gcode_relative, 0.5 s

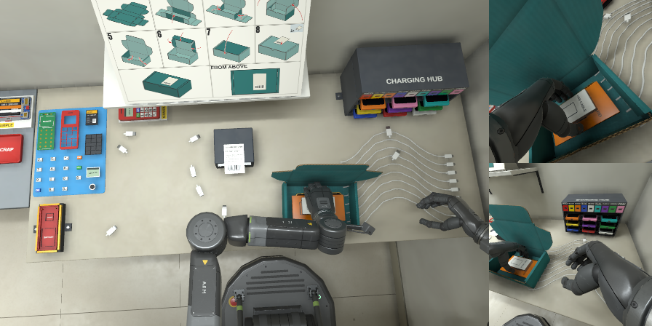R 375 -359 977, 3 65 -76, 100 -4 0, 26, tips 15 27 124, 21 67 125, 4 67 125, -13 68 122, -28 70 109. L 424 -106 858, -4 0 -100, -100 5 4, 63, tips 16 -7 125, 21 -85 126, 4 -85 125, -12 -86 121, -27 -95 107. Base. Camera 315 127 1984, 22 -1 -98, -5 -100 0

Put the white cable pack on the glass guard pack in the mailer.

T1 G91 G1 X0.0 Y0.0 Z0.0 A0.0 B0.0 C0.0 S25.8
T2 G91 G1 X-0.9 Y0.1 Z16.2 A0.0 B0.0 C0.0 S63.3
T2 M100 (thumb) -0.8 -1.2 -0.1
T2 M100 (middle) 1.0 -0.6 0.1
T2 M100 (little) -0.2 6.6 2.5
